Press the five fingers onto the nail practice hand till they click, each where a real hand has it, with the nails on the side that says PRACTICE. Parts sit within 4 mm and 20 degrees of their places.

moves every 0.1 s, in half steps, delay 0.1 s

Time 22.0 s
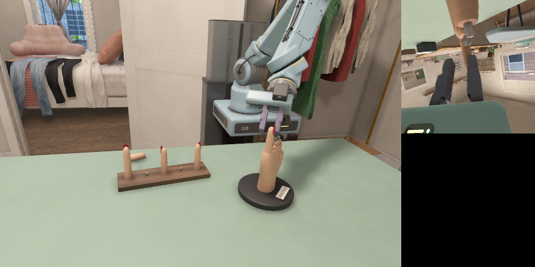C523 R543549376470564429592499460023e589459462

R411498544504520496504
R401500543506520496500
R403500543506520496503
R401500543506520496500
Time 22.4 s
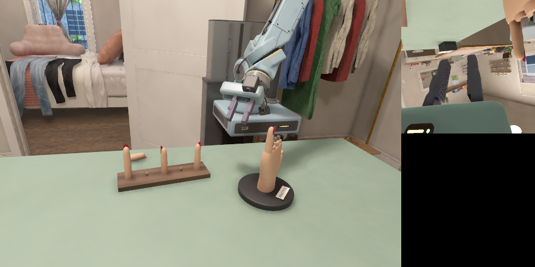C523 R523549385462567437585498447030e578456462

R401508543506520496500
R405518543504520496500
R409534539504520496500
R415548538506520496500
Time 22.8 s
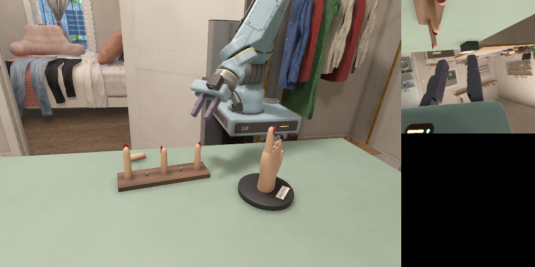C523 R502553395455571445576498435030e566456459

R419558536506520496503
R423562536504520496503e458538449
R421564536504520496500
R423564534506520496500
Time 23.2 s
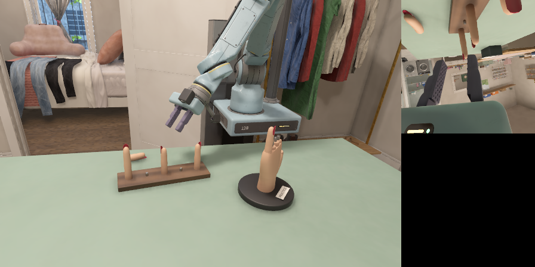C523 R485566403450574455565499424033e555464449

R423562534506520496500
R423562536504520496500
R434554531504518496500
R452540523504512496500
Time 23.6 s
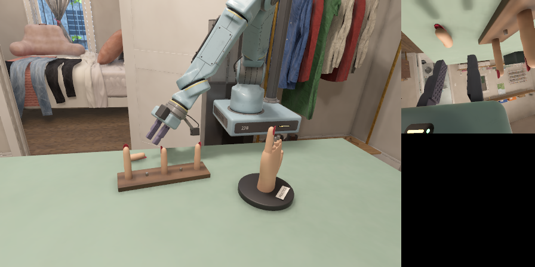C523 R469579410446577466553500416033e542474441

R473522512502506498500
R487508507
hold
hold
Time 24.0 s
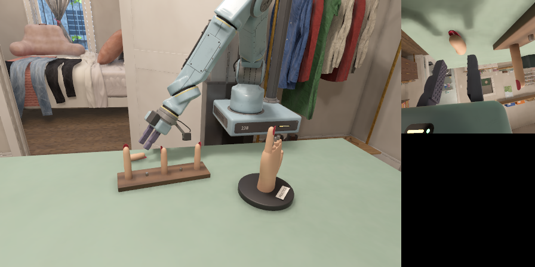C523 R465582412446578468551500414033e538476441

hold
R500506500504500494500
R496512498507500488500
R490518497511500481500
R490526497514500477500
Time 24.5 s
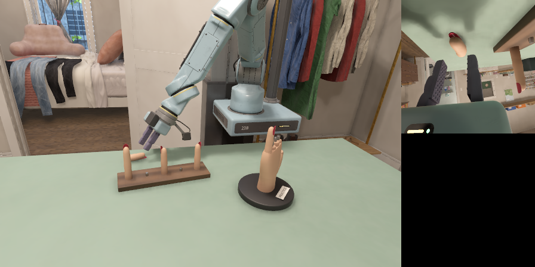C523 R465584411451582471551501414033e531474444

R486528497509500483500
R486530495
R490524495
R494516500500498500492
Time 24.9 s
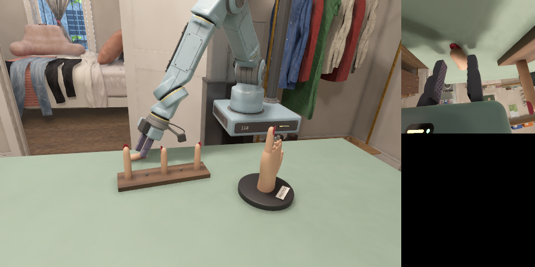C523 R462590410459588476551500414033e521477446

R496506502
R498502502500500500500
hold
R500500502500500500475
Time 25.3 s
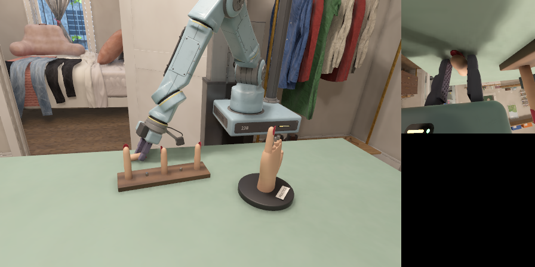C523 R461591411459588476552500414025e520478446

hold
hold
hold
hold
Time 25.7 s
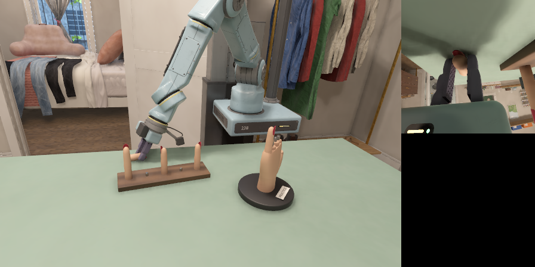C523 R461591411459588476552500415018e520478446

hold
R500492500
R502480498500502498500
R512460497499506488500
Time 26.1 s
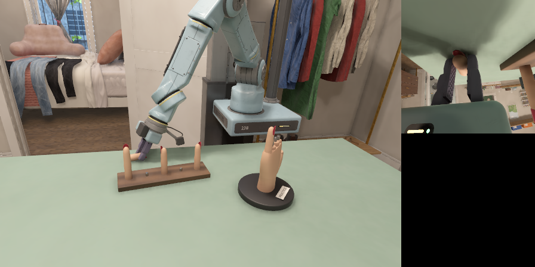C523 R461590411459588476552500414018e520476448

R526442496498508476500
R545438493498510468500
R563442487498510466500
R573450483499510464500
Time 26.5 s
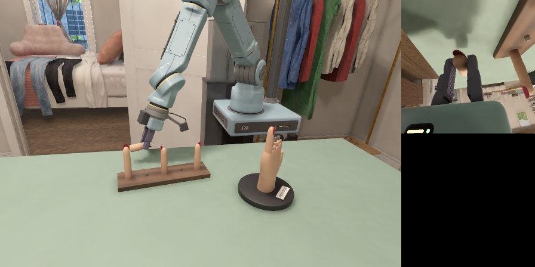C523 R468579409474594477545491411018e512467464

R575452483499510464500
R575452483497512464500
R577452484497512464500
R575452485499510464500
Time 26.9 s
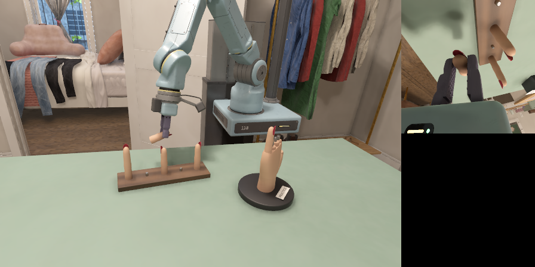C523 R487567406499597476531478408018e510462473

R575452483499510464500
R577454484497512464500
R577454484497512464500
R577460484499510464500
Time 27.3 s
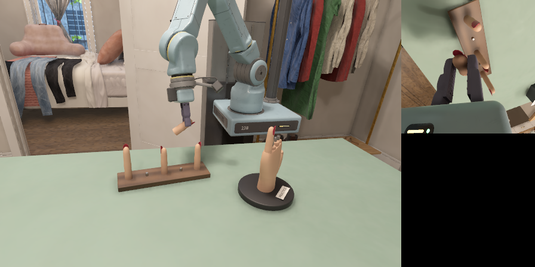C523 R501558403519595474518471406018e510459478

R582468482499510464500
R584480482499512464500
R588488482497512464500
R588494480497512464500
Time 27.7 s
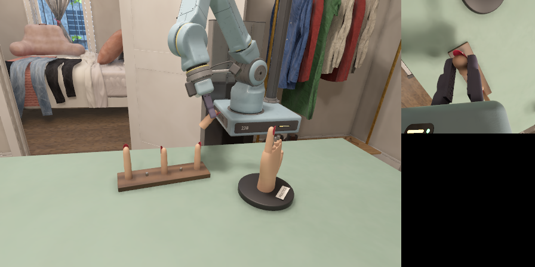C523 R518552399541587471502467406018e509460479

R588496480499512464500
R588498480498512466500e473524492
R588498480498512466500
R586496480497512464500
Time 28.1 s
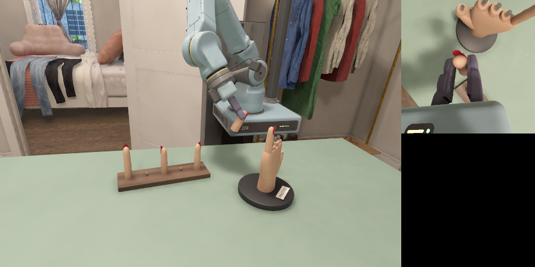C523 R537551395558573465485467407018e504464477

R586496480497512464500
R572504475498510468500
R558514470498510472500
R538516471498508478500
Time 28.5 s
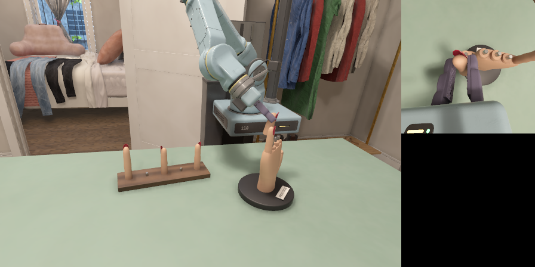C523 R554551390571557459470471409018e496474471

R522512480499504486500
R509506489501502492500
hold
hold
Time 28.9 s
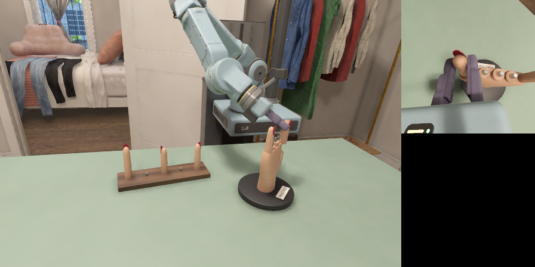C523 R558553386575550456465474410018e492480469

hold
R500502500
R500506502
R498508502
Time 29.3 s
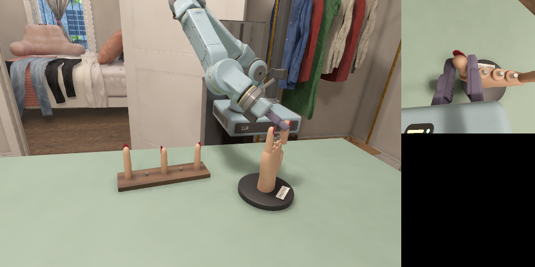C523 R558554386575550456465474410018e492481468

R498510500498500502500
R498510500
R498510500
R498510500
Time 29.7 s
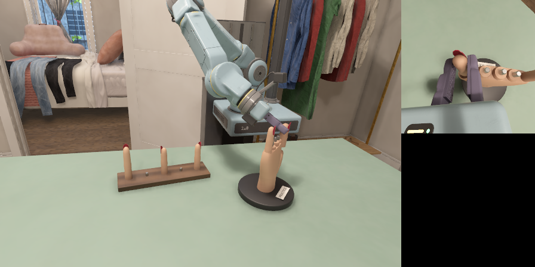C523 R557556386575550456465473410018e491482468

R500508502
R502504504
R500502504
R498502502
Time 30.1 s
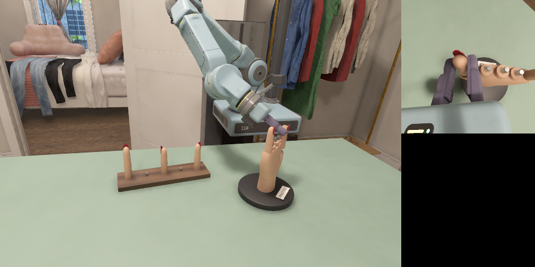C523 R557557386574550455465472411018e490483468

R498504500
R500504498
R502506498
R502510500
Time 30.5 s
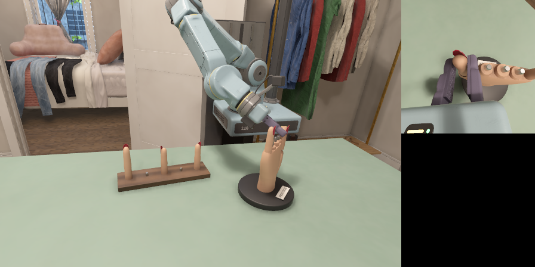C523 R557557386574550456465473410018e490484468

R502512500
R500510500
R500510500
R500514500
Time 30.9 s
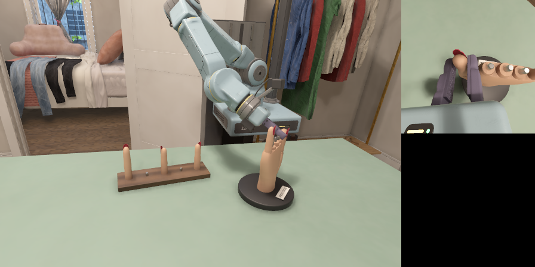C523 R557559386575549455465472411018e489486467

R500518500
R502522500
R500502498502500500500
hold
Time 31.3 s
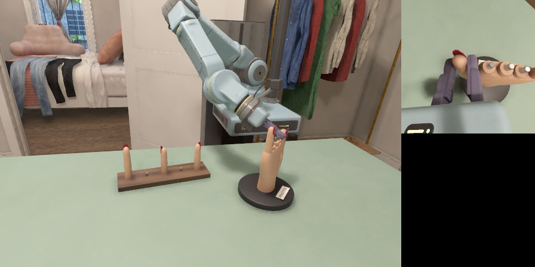C523 R557559387575548455465472411018e488487468

R502502498502500502500
hold
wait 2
R502500498
R502498500
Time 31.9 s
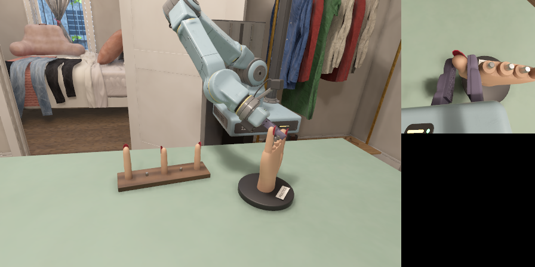C523 R557559387575549455465473411018e489486467

hold
hold
R502498500502500500510
R502498500502500500508
hold
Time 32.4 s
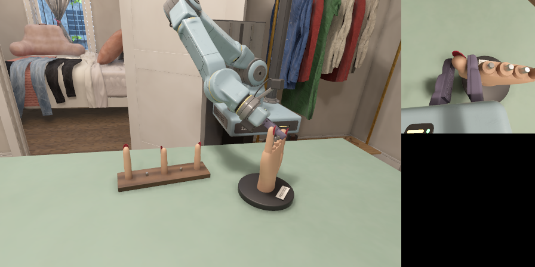C523 R557559386575550456465473410026e489485467

hold
R496496502
R486490505502504500500
R471484510506508500500
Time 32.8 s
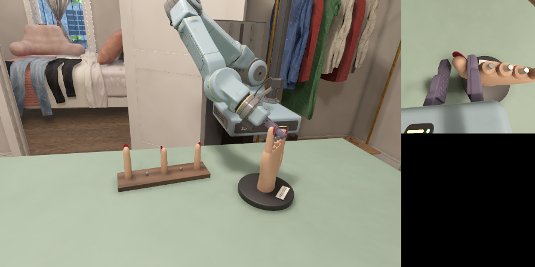C523 R556558387574550455464474411026e490484468

R457478519508512501500
R436484523510516501500
R416496522514520501500
R403506517516522501500
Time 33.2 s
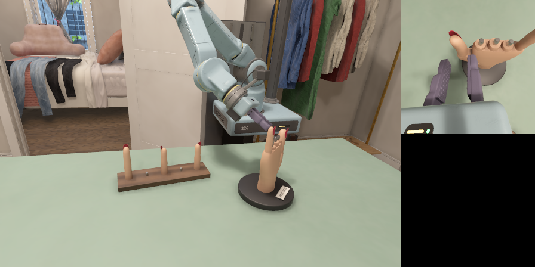C523 R543555391568554451454481414026e491476477

R397510516516524503500
R394512518516524503503
R396512518516524501503e498488524
R396512518516524501500
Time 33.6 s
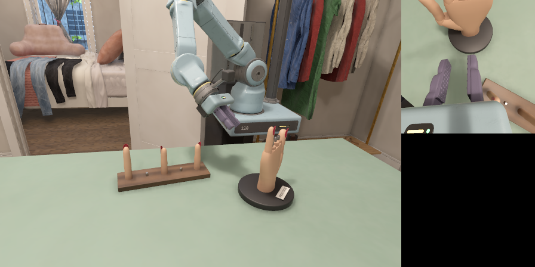C523 R520557395558561447439490421029e492471483

R396514518516524501500
R409526515516524503500
R427544511516524503500
R455552507514520501500
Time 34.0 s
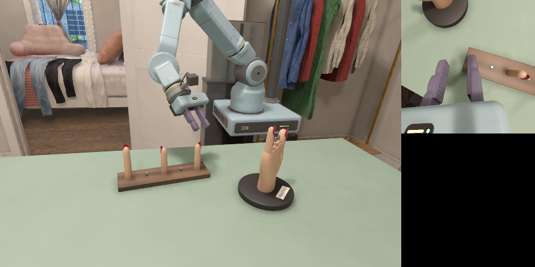C523 R500563399548568445426498433029e491472483

R480548503510514501500
R494532502504508502500
R500514500
hold
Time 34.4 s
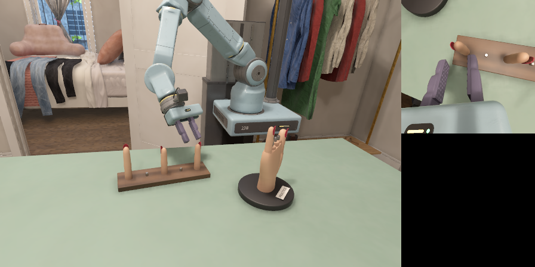C523 R498570399543571445421500438029e490474481

hold
R504506496500502500500
R509514493500506498500
R513524485500506498500
R518530479500506500500
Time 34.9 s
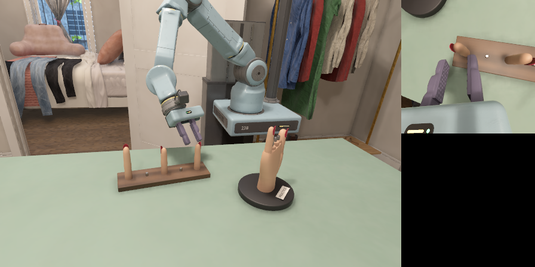C523 R499573397542571443420500441029e488477480

R520528479
R517522485
R511514491
R506508494500500500491
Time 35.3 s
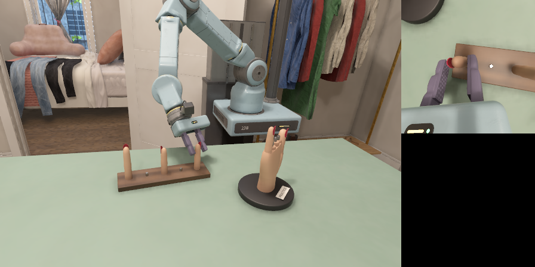C523 R503578394541571443419500442029e487481476

R504504498
R504502500
hold
hold
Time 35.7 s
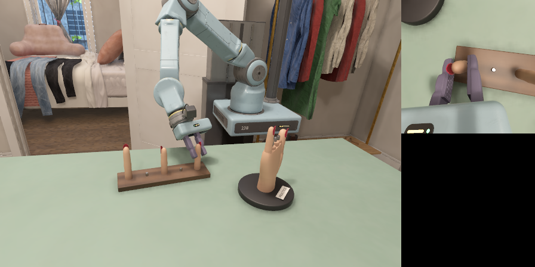C523 R504579394541571443419500442020e486481476

R500498502500500500480
hold
R500500500
hold
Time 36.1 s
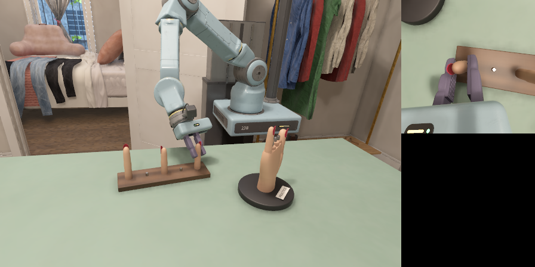C523 R504579394541571443419500442016e487481476

hold
hold
R500492500
R500482500500502500500e506488506
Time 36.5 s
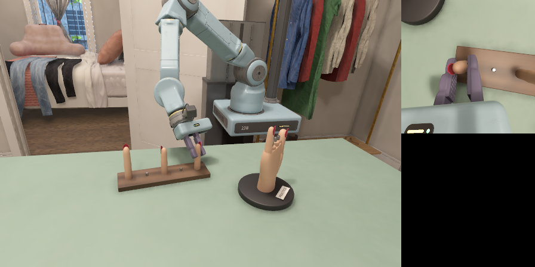C523 R504579394541571443419500442015e487480476

R504464496500510500500e515474513
R509450491500522500500e525462518
R519446483500530500500e527460518
R530450478500534500500e519470519
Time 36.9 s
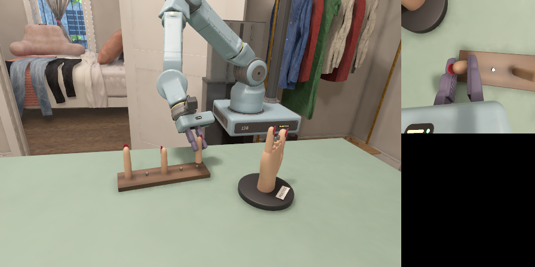C523 R505570392535571439413500451015e491473480

R536454475500536500500
R538458475500536500500
R540460475500538500500
R538458475500536500500
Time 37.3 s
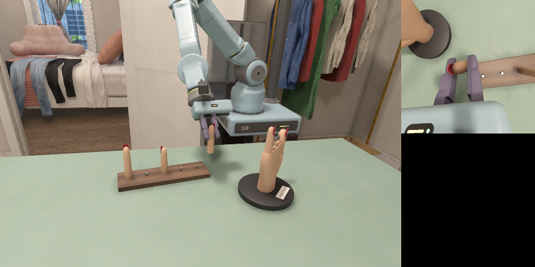C523 R514560386515571431402500480015e489474484

R538456475500536500500
R540458475500536502500
R540460475498536502500
R540458475498538500500
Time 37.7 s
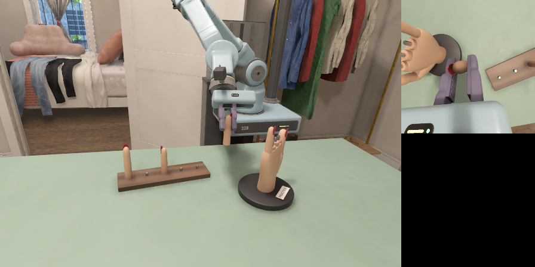C523 R522550381495571430400500507015e495470478

R540458475500538500500
R540460477500536500500e573466463
R544470477500536500500e569476461
R544482479502536500500e569484455
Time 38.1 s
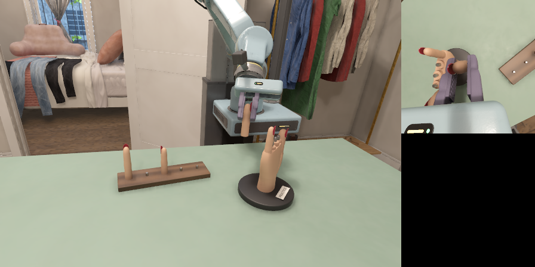C523 R530543376479571433405501531015e511463470

R548494479500534502500e568494449
R545504483500532502500e560502450
R539508489500524500500
R527506494500516500500
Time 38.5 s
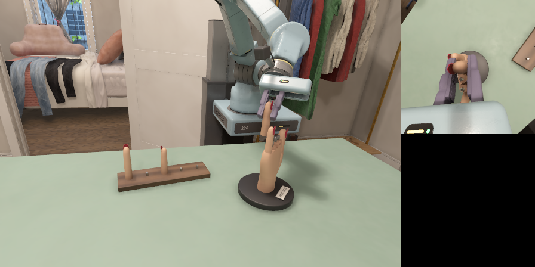C523 R540542372462571441415500553015e523463460

R510504499
R504502498
hold
R500500500500500500500
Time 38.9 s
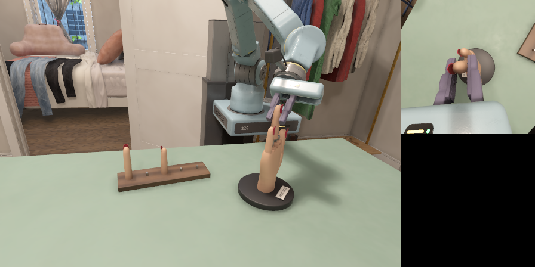C523 R542543371459571442418500557015e526463459

hold
R498504498
R498508498500498500500
R500512498
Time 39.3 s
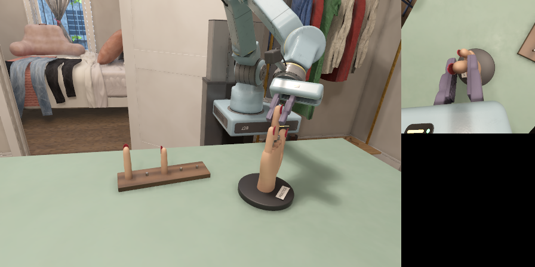C523 R542544371460571442418500557015e525464458

R500512500500498500500
R502508502
R500502504
hold
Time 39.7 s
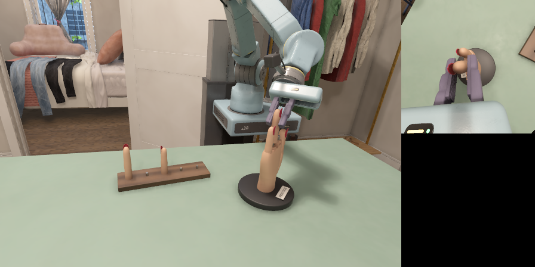C523 R542545372460571442417500556015e525464458

R496500500
R498502500
R500504498
R502508498
